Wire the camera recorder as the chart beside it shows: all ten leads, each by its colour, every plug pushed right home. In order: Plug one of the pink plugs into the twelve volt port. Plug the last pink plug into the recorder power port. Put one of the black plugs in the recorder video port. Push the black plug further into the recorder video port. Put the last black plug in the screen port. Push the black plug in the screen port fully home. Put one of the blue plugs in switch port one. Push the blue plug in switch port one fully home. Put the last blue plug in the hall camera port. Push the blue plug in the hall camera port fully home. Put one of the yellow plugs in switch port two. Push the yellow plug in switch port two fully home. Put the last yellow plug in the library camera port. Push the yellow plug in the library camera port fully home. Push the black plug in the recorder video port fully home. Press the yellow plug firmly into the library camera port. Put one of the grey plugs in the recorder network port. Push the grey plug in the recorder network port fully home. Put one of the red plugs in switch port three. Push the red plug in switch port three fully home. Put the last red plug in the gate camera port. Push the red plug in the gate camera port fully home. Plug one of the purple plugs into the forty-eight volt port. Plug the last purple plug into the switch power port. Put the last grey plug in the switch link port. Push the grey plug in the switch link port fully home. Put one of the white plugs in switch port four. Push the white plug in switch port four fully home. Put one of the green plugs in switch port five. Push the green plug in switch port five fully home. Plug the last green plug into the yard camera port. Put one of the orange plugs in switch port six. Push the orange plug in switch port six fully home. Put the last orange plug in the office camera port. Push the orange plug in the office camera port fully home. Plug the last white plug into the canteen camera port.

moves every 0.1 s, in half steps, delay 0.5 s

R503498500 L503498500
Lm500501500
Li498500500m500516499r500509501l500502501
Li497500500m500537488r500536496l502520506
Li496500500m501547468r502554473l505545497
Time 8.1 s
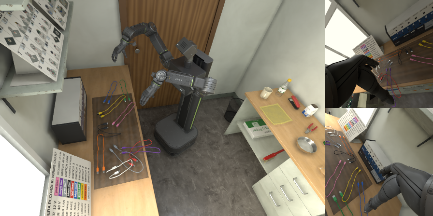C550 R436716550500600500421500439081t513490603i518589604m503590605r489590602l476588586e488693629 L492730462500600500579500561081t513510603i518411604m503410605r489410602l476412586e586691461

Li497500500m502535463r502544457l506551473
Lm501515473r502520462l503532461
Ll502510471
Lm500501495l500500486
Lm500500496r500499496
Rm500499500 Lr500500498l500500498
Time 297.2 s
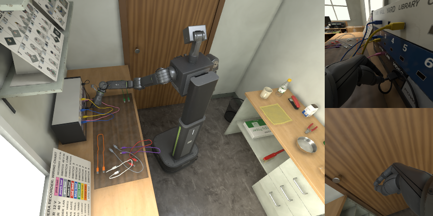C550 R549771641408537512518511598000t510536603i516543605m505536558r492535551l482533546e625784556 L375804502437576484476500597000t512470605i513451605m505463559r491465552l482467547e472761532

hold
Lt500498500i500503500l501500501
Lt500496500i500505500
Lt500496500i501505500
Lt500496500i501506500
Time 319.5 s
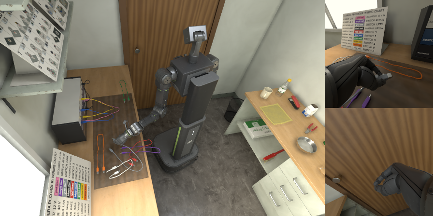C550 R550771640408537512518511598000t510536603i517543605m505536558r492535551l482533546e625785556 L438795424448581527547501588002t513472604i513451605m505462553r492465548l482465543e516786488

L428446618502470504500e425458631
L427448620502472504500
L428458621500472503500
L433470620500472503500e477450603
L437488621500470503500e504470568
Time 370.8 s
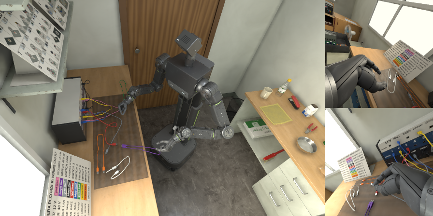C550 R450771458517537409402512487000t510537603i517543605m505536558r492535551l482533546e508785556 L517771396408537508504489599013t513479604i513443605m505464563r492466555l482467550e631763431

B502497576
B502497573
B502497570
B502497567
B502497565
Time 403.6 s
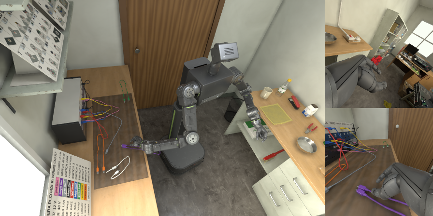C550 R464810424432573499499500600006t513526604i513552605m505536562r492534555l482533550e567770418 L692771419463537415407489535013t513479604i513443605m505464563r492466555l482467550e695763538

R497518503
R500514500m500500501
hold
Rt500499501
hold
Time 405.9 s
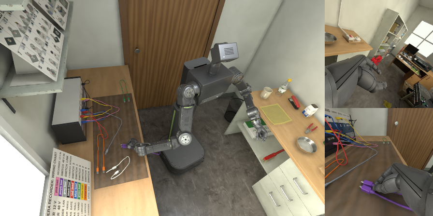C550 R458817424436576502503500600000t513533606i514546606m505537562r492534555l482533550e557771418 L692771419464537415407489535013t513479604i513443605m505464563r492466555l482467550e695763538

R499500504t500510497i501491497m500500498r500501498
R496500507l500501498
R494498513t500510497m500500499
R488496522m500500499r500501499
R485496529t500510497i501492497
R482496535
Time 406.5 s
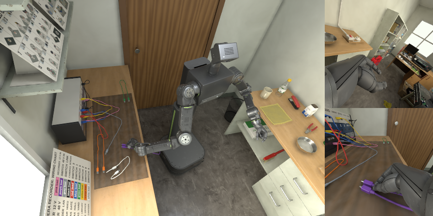C550 R458817424436576502503500600000t513534606i514545606m505537558r492534552l482533548e557771418 L692771419464537415407489535013t513479604i513443605m505464563r492466555l482467550e695763538

R482498538
R483500536
R486502530
R490502523
Rt500507498i501494498m500500501r500499501l500500501
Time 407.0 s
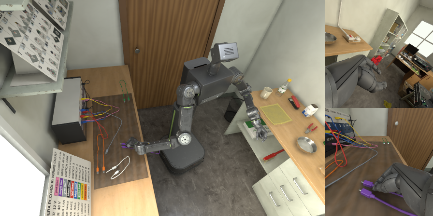C550 R457817426436577502503500600000t513534606i514544606m505537557r492535550l482534546e556771418 L692771418464537415407489535013t513479604i513443605m505464563r492466555l482467550e695763538

R496502507t500499499i500502500m500500503r500499502
Rt500490499i499511500m500500505r500499504l500500502
Rt500487499i499514500m500500505r500500504
Rt500488499i499514499m500500503r500499502
Ri500507500r500500502l500500501
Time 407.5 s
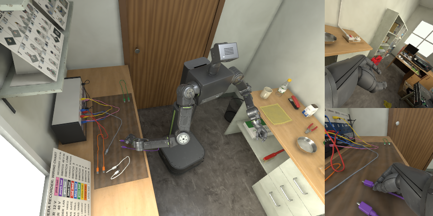C550 R454817433436577502503500600000t513534606i514544606m505537557r492535550l482534546e555773420 L691771419464537415407489535013t513479604i513443605m505464563r492466555l482467550e695763538

Rt500498500i500502500l500499502
hold
R501496501
R504492501
R507484501
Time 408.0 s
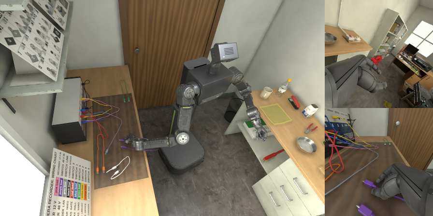C550 R453817433436577502503500600011t513523605i513556605m505537562r492534555l482534548e554773421 L691771418464537415407489535013t513479604i513443605m505464563r492466555l482467550e695763538

R511476502
R511472502
R511474502
R507480501
hold
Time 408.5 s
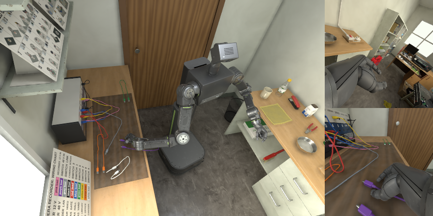C550 R454816433436577502503500600014t513521605i513558605m505537562r492534556l482533550e555773420 L691771418464537415407489535013t513479604i513443605m505464563r492466555l482467550e695763538

hold
hold
hold
hold
hold
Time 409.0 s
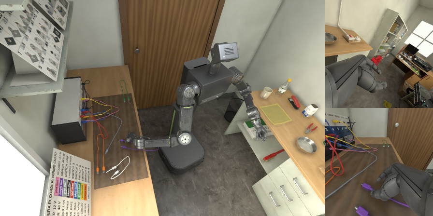C550 R456812433436577502503500600014t513521605i513558605m505537562r492534556l482533550e558771419 L692771418464537415407489535013t513479604i513443605m505464563r492466555l482467550e695763538

hold
R490500502501504501500
R480502501503508503500
R470506500503512506500
R466512499503514506500
R469520502
R476524503
R485524502
R492518503
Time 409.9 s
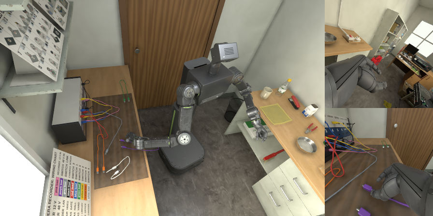C550 R454812433435576505507499600014t513521605i513558605m505537562r492534556l482533550e555772419 L692771419463537415407489535013t513479604i513443605m505464563r492466555l482467550e695763538

R496512502
hold
R499502501
Rt500504500i500498500
Rt500506500i500495500
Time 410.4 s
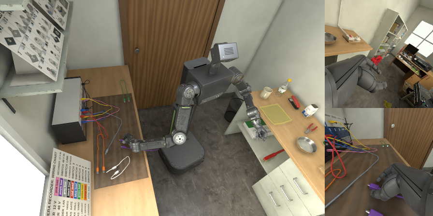C550 R449816434434574509511498599014t513521605i513558605m505537562r492534556l482533550e548772420 L691771418463537415407489535013t513479604i513443605m505464563r492466555l482467550e695763538

hold
Rt500505500i500495500
Rt500505500i500495500
Rt500505500i500495500
Rt499505500i500495500
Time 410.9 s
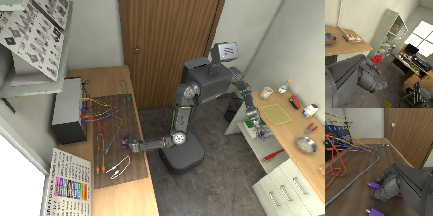C550 R449817434434574509511498599012t513523605i513558605m505537562r492534556l482533550e548772420 L691771418464537415407489535013t513479604i513443605m505464563r492466555l482467550e695763538

Rt500503499i500496499
Rt500508497i501492497m500500498r500500498l501500499
Rt501512495i502488495m500500497l501500498
Rr500500497
Rt502513496i502488496m500500497l500500498
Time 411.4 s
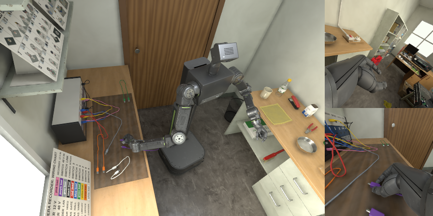C550 R449817434434574509511498599002t513529605i513551606m505537562r492534556l482533550e548772420 L691771418464537415407489535013t513479604i513443605m505464563r492466555l482467550e695763538

Rr500500498l500500498
Rm500500497r500500498
Rr500500498l500500498
hold
Rm500500498r500500498l500501498
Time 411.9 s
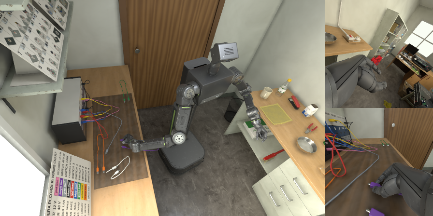C550 R449817434434574509511498599001t513530604i513550605m505537559r492534553l482533547e548772420 L691771418464537415407489535013t513479604i513443605m505464563r492466555l482467550e695763538

R500496503t502518493i503483493m500500498r500500498
R500488503t502519492i503481492m500500498r500500498
R500470503500498500500t502520492m500500498r500501498l500501499e508490485
R501448501500494500500i500480491
R504424504500488500500t506517493i493482491m500501498l500501499
R509400508500480500500t507514494i493486493r499501499
R511380515500472500500i496483492
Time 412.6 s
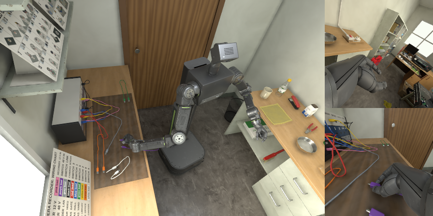C550 R449817434434574509511498599000t513531605i513550605m506537555r492534550l482534544e548772420 L691771418464537415407489535013t513479604i513443605m505464563r492466555l482467550e695763538

R515364522500466497500
R519358530501462499500
R522356536501460499500
R520372534500464500500
R517398529500472500500
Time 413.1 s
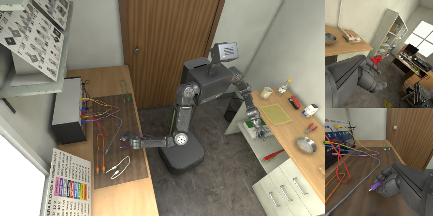C550 R450804434434575503504499600000t505535602i519547605m506538552r492535547l482535543e554769416 L691771418464537415407489535013t513479604i513443605m505464563r492466555l482467550e695763538

R511432518500482500500
R505464510501490501500
hold
hold
R500498503
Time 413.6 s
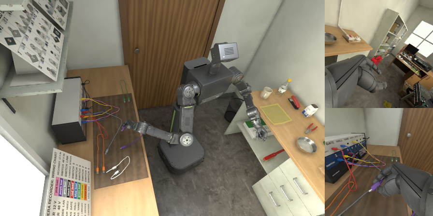C550 R454777439436576487479499598000t504536602i520546605m506538552r491535547l482535543e559766413 L692771419464537415407489535013t513479604i513443605m505464563r492466555l482467550e695763538

hold
hold
hold
B495499494
B485497482
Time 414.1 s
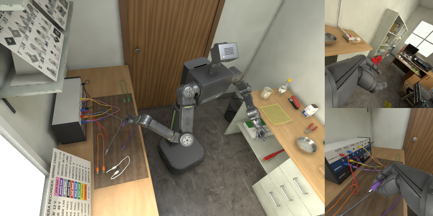C550 R455771440437576483473499596000t504536602i520546605m506538552r491535547l482535543e558766413 L692771418464537415407489535013t513479604i513443605m505464563r492466555l482467550e695763538

B471495468
B459493454
B449492442
B441491434
B436491429
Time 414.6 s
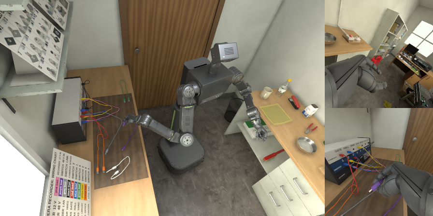C550 R454770442436575484474498597000t504536602i520546605m506538552r491535547l482535543e555766415 L690771418462537415407488536013t513479604i513443605m505464563r492466555l482467550e694763538

B435491427
B437491428
B441491433
B448492441
B458493452
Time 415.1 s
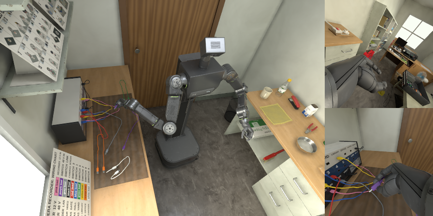C550 R428771491435576497493498600000t504536602i520546605m506538552r491535547l482535543e520766447 L656771421447537424416489553013t513479604i513443605m505464563r492466555l482467550e683763538

B470495465
B483497480
hold
hold
hold
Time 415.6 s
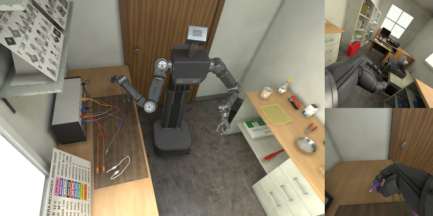C550 R412771556436576512517499599000t504536602i520546605m506538552r491535547l482535543e493766488 L616770434430537439431489572013t513479604i513443605m505464563r492466555l482467550e671763539

hold
hold
hold
R500500503
hold
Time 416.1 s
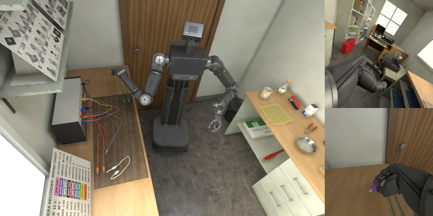C550 R411771569436576515522499598000t504536602i520546605m506538552r491535547l482535543e489766495 L609771437427537442435489575013t513479604i513443605m505464563r492466555l482467550e669763540

hold
hold
hold
hold
hold
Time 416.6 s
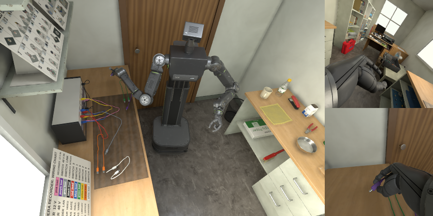C550 R411771569436575516522499598000t504536602i520546605m506538552r491535547l482535543e489766495 L609771437427537442435489575013t513479604i513443605m505464563r492466555l482467550e669763540

hold
hold
hold
hold
hold
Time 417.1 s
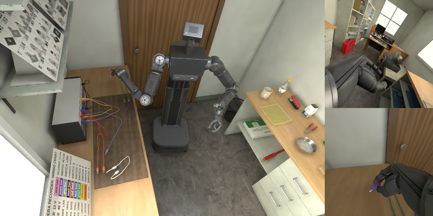C550 R411771569436575516522498598000t504536602i520546605m506538552r491535547l482535543e489766495 L609771437427537442435489575013t513479604i513443605m505464563r492466555l482467550e669763540

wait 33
R493510499496502499500
R483524495491506498500
R465546488484510497500
R451564483479514497500
R439580478471518496500
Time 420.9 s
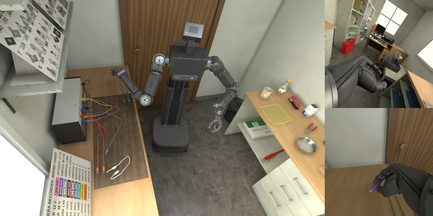C550 R411771569436575516522498598000t504536602i520546605m506538552r491535547l482535543e489766495 L609771437427537442435489575013t513479604i513443605m505464563r492466555l482467550e669763540

R432590474469520496500
R428594473466522496500
R428596473466522496500
R431594472464522498500
R435592474467520497500
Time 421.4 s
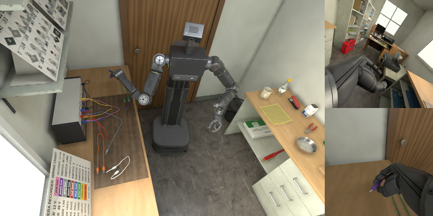C550 R406778567438578513528506596000t504536602i520546605m506538552r491535547l482535543e483763495 L609771437427537442435489575013t513479604i513443605m505464563r492466555l482467550e669763540

R445582477472518499500
R458570484479512500500
R475558491486508501500
R487546496
R497538500
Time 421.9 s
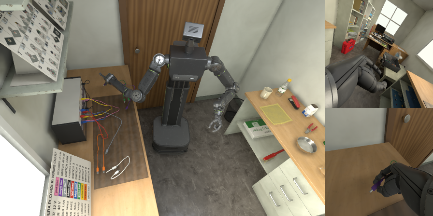C550 R393796561441581505541524588000t504536602i520546605m506538552r491535547l482535543e472759497 L609771437427537443435489575013t513479604i513443605m505464563r492466555l482467550e669763540

R501532501
R501526501
R501520501r500501500
Rt510508498i496489495m500499502r500500501l500500501
Rt509497502i494499499m500498506r500499505l501498504
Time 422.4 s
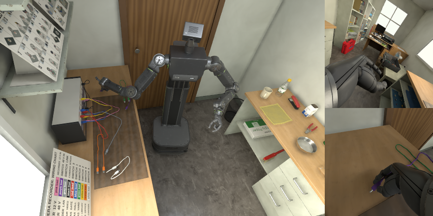C550 R384810558442581499549536580000t504537602i520545605m506538552r491535547l482535543e465758503 L609771437427537442435489575013t513479604i513443605m505464563r492466555l482467550e669763540

Rt508489502i494507500m500500507l501497505
Rt509491502i497507500m500500508r500499506l501498505
Rt507493501i498506500
Rt503496500r500499502l500500502
Rt500499500i499501500r500500501
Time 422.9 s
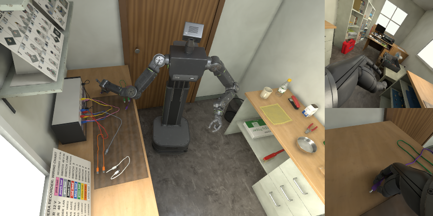C550 R384816558442581498548536580000t503535602i518547605m506537554r491535548l482535543e465759505 L609771437427537442435489575013t513479604i513443605m505464563r492466555l482467550e669763540

Rt499499500i500501500r500500501l500500501
R501494501
R501488501
R501480501500498500500
R503476503503496500500
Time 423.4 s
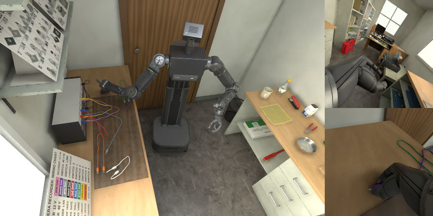C550 R384816558442581498548536580011t514523604i513555605m506537563r492534555l482533549e465759505 L609771437427537442435489575013t513479604i513443605m505464563r492466555l482467550e669763540

R507474504507488501500
R513478506511480502500
R519484509516470503500
R522490512517464505500
R525496511520460507500
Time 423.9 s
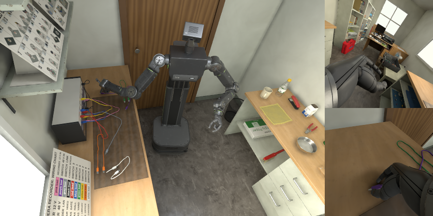C550 R384814558442581498548536580012t513523605i513556605m506537563r492534555l482533550e465759505 L609771437427537442435489575013t513479604i513443605m505464563r492466555l482467550e669763540

R526496513522458509500
R528498514522458509500
R528498514522458509500
R528498514520458510500
R526498513521456513500
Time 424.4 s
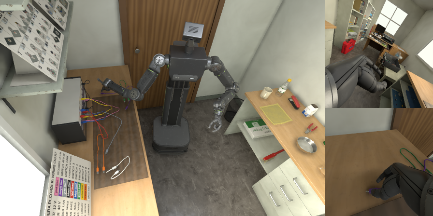C550 R388810559441580495530529591012t513523605i513556605m506537563r492534555l482533550e472763502 L609771437427537442435489575013t513479604i513443605m505464563r492466555l482467550e669763540

R526498513519456515500
R526498513518456516500
R526498513516460515500
R525498511514462515500
R520500510511470512500
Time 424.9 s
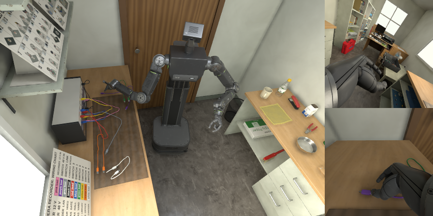C550 R393810561438578488500515599012t513522605i513556605m506537563r492534555l482533550e486772505 L609771437427537442435489575013t513479604i513443605m505464563r492466555l482467550e669763540

R515500508508478510500
hold
R504500504
hold
R500500503500498500500
